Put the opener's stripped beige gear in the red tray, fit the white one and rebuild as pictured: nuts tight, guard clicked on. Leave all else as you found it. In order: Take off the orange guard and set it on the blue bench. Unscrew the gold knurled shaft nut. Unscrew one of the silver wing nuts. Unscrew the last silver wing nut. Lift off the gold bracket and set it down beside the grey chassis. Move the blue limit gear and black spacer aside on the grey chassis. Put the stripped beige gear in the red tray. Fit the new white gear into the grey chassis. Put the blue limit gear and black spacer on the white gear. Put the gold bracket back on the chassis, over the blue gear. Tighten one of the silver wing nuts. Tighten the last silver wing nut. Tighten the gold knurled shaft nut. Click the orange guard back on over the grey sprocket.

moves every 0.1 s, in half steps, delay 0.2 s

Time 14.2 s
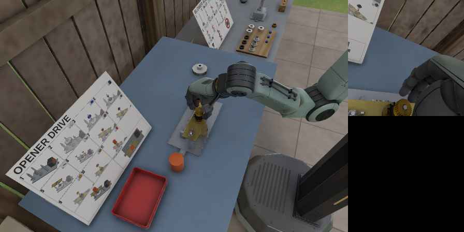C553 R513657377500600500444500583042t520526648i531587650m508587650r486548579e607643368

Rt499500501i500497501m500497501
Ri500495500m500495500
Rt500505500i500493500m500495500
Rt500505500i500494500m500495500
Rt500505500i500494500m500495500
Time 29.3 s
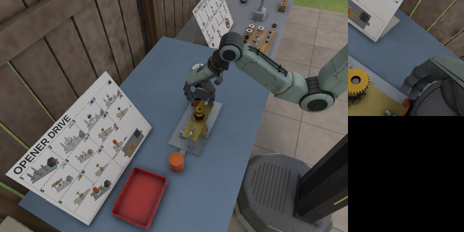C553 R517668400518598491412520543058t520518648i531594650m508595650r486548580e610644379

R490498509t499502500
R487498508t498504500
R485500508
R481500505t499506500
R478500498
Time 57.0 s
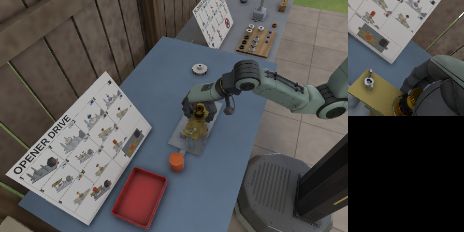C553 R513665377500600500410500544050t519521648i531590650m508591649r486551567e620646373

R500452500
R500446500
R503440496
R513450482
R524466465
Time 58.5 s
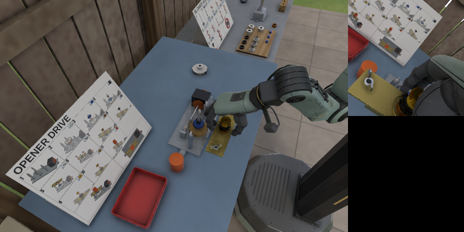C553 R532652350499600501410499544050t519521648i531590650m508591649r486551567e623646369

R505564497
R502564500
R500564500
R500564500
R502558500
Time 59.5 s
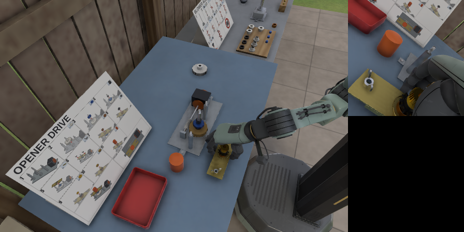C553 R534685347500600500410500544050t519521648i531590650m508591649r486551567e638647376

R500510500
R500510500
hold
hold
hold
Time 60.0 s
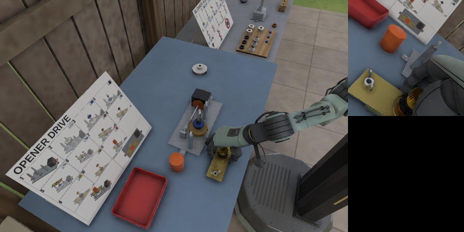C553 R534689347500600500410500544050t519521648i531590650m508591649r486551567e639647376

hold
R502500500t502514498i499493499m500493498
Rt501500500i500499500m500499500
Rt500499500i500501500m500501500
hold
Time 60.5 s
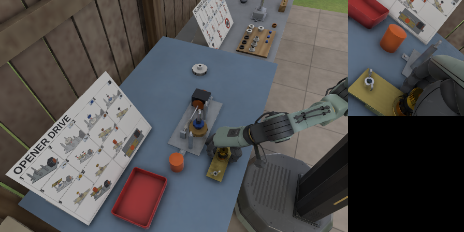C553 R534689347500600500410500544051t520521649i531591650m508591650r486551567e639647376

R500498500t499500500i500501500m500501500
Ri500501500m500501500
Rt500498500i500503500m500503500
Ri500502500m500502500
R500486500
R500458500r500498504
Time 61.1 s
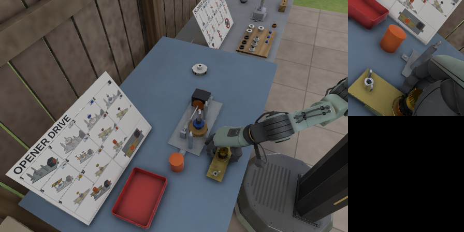C553 R534689347500600500410500544056t519518649i531594650m508594650r486551567e639647376

R500434500r500497507
R500418500r500497508
R500410500r500499507
R500406500t500501500r500500505
R495408505
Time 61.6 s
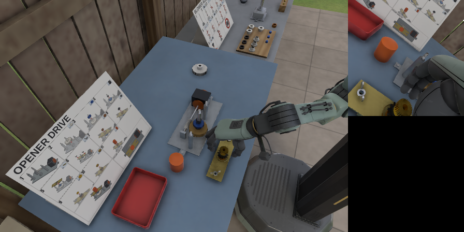C553 R534675347499600500410499544059t519517649i531595650m508595650r486548574e636647375

R487412516
R476428535
R460452556
R450474571
R447488576r500500501
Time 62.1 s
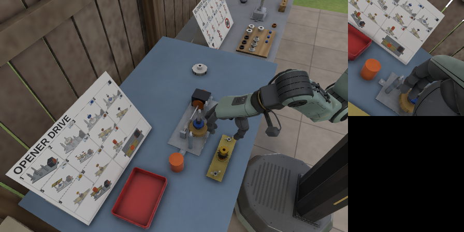C553 R531651351499600500410499543058t519518649i531595650m508595650r486548579e624646369

R446496578
R447500576
R457520562
R476552535
R492576513
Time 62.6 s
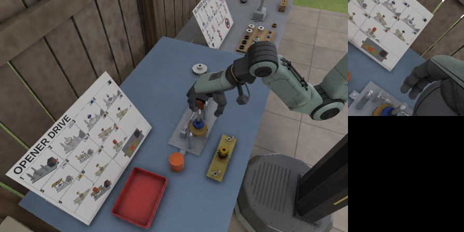C553 R516648372500600499410501543058t519518649i531595650m508595650r486548580e612644371

R500584502
R502578498
R500568498
R500554498
R502542498
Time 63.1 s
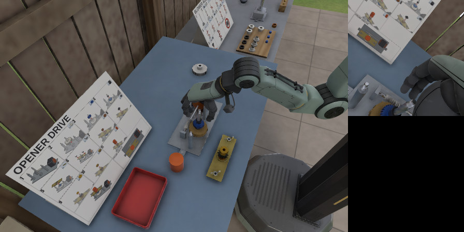C553 R513666377500600500410500543058t519518649i531595650m508595650r486548580e619646373

R502528498
hold
R500502500
hold
hold
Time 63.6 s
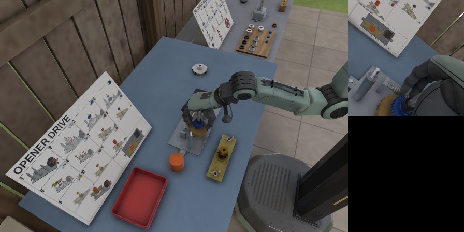C553 R513676377500600500410500544058t519518649i531595650m508595650r486548580e624646373

Rt500503500i500496500m500497500
Rt500505500i500495500m500495500
Rt500505500i500494500m500495500
Rt500504500i500494500m500495500
Rt500504500i500494500m500495500
Rt500504500i500494500m500495500
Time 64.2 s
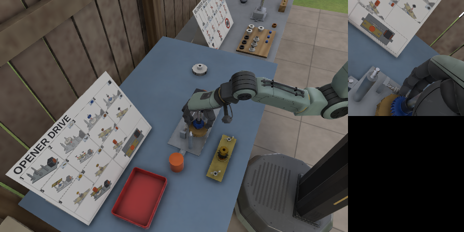C553 R513676377500600500410500544049t519522649i531590650m508590650r486548580e624646373

Rt500504500i500494500m500495500
Rt500504500i500494500m500495500
Rt500499500i500499500m500495500
Rt500499500m500495500
Rt500504499i499496499m500499499
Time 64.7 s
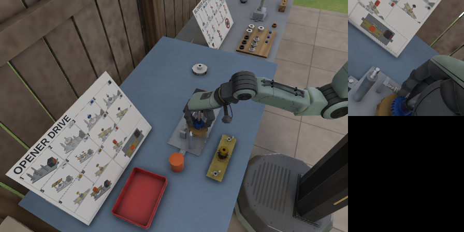C553 R513676377500600500410500544036t519526649i531581651m508582650r486548580e624646373

Rt500509499i499493499m500498499r500500497
Rt501511498m500497498
Rr500500496
R500494500i499493498m500496498r500500496
R500484500m500495499
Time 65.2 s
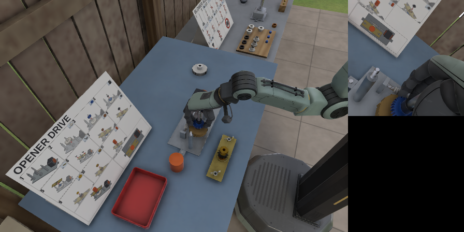C553 R513676377500600500410500544034t519527649i531580651m508581650r486548578e624646373

R500468500t501510498r500501497
R500450500r500501497
R500438500t501511498r500501497
R500430500i499493498r500501497
R498428498r500501497
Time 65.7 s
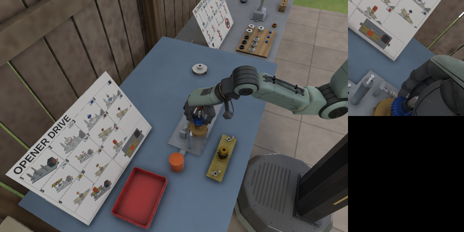C553 R513669377499600500410499544034t519527649i531580650m508580650r486549572e621646373

R497430491
R489446478t501513498i499492498m499495498r500501498
R479476456
R471500442r500501499
R470508438t502514497
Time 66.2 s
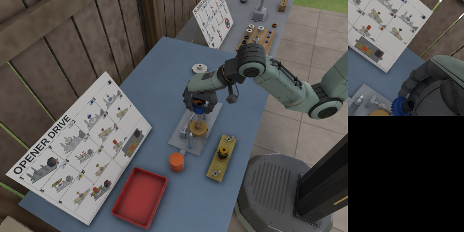C553 R512651374499600500410499544033t519527649i531580650m508580650r486551568e611644372

R474518447
R484532463
R491542480
R497548493
R500544500
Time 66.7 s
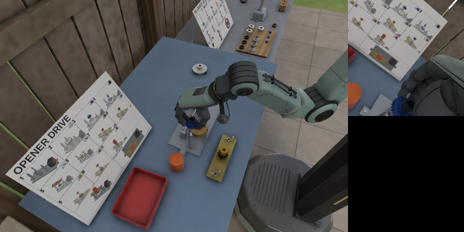C553 R505655360500600500410500544033t519528649i531580650m507580649r486552567e606642367

R500534500
R500528500
R502526500
R502518502
R500506502
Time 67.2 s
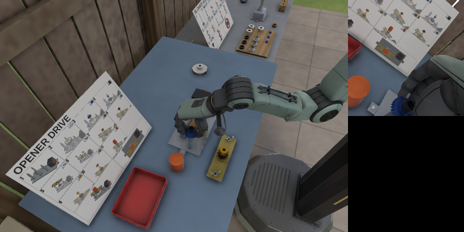C553 R505665359500600500410500544033t519528649i531580650m507580649r486552567e610644368

hold
R500500500
hold
Rt501507499i499496499m500498499
Rt500499500i500499500m500499500
Ri500501500m500501500
hold
Rt501500500i500501500m500501500
Rt500499500i500501500m500501500
Rt500495500i500505500m500505500r500500501
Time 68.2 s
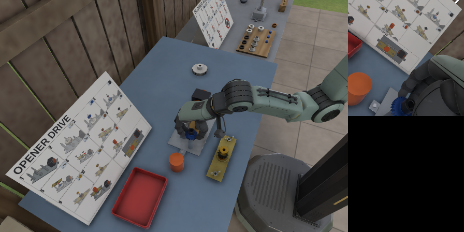C553 R505668359500600500410500544036t519526649i531581650m508581650r486552567e611644368

Rt500494500i500508500m500507500r500498506
Rt500497500m500506500r501497508
Rt500501500r500497508
Ri499501500r500499506
Rr500500504
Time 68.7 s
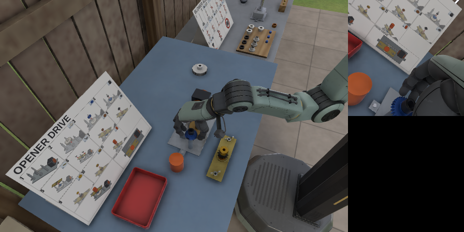C553 R505668359500600500410500544049t519521649i531589650m508588650r486549573e611644368

R500490500m501501500
R501470504r500500501
R508464515
R516472535
R524484549
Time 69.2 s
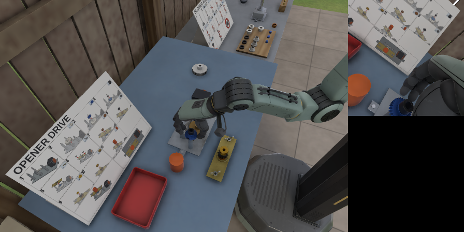C553 R505665360500600500410500544048t519522649i530590650m508590650r487548579e610644368

R527494555
R527506555
R522518548
R517532533
R508546513
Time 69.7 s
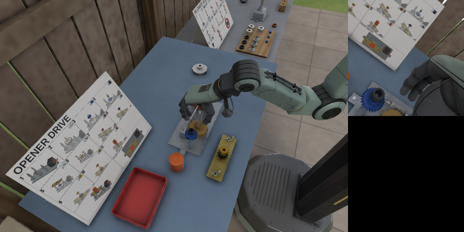C553 R510661371499600500410500543048t519523649i530590650m509590650r486548579e616645372

R502552502
R498548500
R500542500
R500534500
R500522500
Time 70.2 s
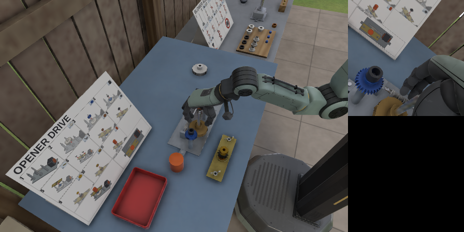C553 R513673377500600500410500543048t519523649i530590650m509590650r486548579e623646373

hold
hold
hold
Rt500504500i500495500m500497500
Rt500506500i500494500m500495500
Ri500494500m500495500
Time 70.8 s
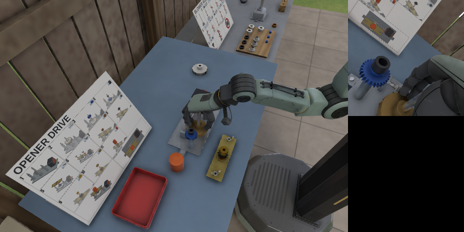C553 R513678377500600500410500544048t519523649i530590650m509590650r486548579e625646373

Rt500505500i500494500m500495500
Rt500504500i500494500m500495500
Rt500504500i500494500m500495500
Rt500505500i500494500m500495500
Rt500505500i500494500m500495500
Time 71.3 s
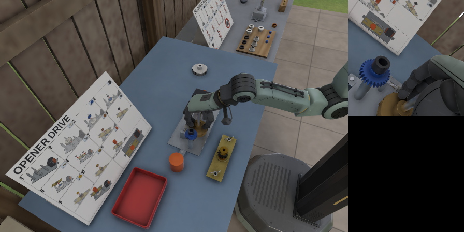C553 R513678377500600500410500544032t519530649i530580650m509582650r486548579e625646373

Rt500505500i500493500m500495500
Rt500500499i500498499m500495500
Ri500499499m500495500
Rm500495500
Rt500506499i500496499m500499499
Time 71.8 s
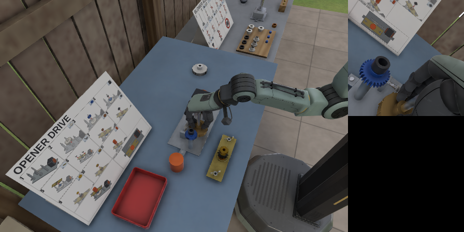C553 R513678377500600500410500544021t519533649i531574651m508574650r486548579e625646373

Rt501513498i499492498m499497498r500501497
Rt501516496i499491497m499495497r500500496
Rt501514497i498492498
R500494500t502514497r500500497
R500482500r500500497
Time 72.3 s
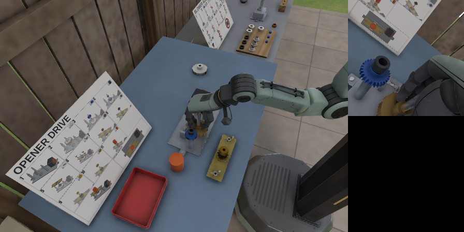C553 R513678377500600500410500544019t519535648i531573650m508573650r486549577e625646373

R500466500i499491497r500500497
R500450500t502514496m500494497r500501497
R500434500t502516496i498490497r500501497
R500422500t502518495i498490497m500493497r500501497
R500416500t502519494i498489496m500492497r500501497
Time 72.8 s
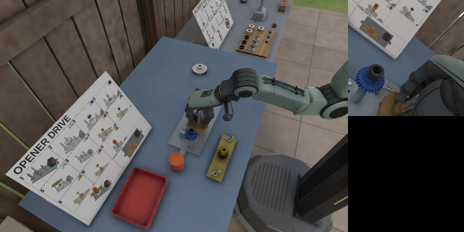C553 R513671377499600500410499544018t519535649i531573650m508573649r486549572e622646373

R498416500
R493422493r500502499
R485430479500498498500
R468452458500494498500
R448480435500492498500
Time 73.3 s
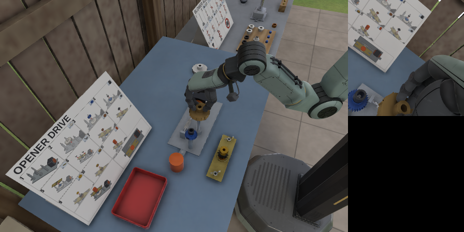C553 R513649376499600500410499544018t519535648i531572650m509573649r486551568e611644372

R436498422500492498500
R433502418500490500500
R435502416498490502500
R435502418498490502500
R434508420500490502500
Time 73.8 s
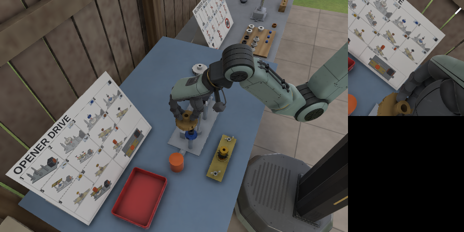C553 R499643359501600501407500537018t519535648i531572650m509573649r486552568e595638365

R436518420500490502500
R440532421498492502500
R441544425498492502500
R443552430499492504500
R444556432499492504500
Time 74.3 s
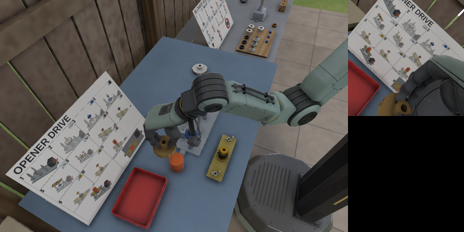C553 R481648336501600501404501529018t519535648i531572650m509573649r486552568e582631356

R448556435498492502500t504519495
R450554437498492502500
R456548446497494504500
R466536458497496504500
R480522474499496504500
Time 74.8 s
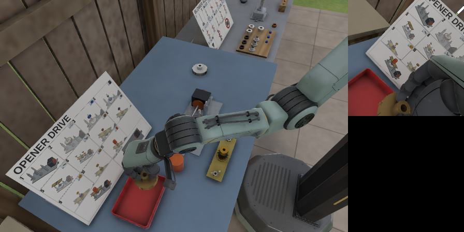C553 R466663317502600501402502521018t520535649i531573650m509572649r486552568e573622348

hold
R500502500
hold
hold
R500530500
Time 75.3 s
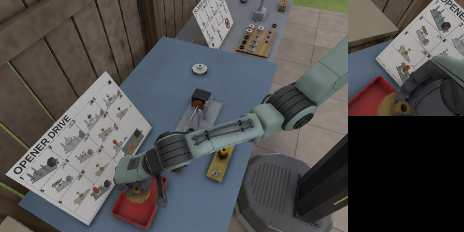C553 R461668311500600501402500519018t520535649i531573650m509572649r486552568e569618345

R504558501
R506560501
R504546501
R502532500
R502522500
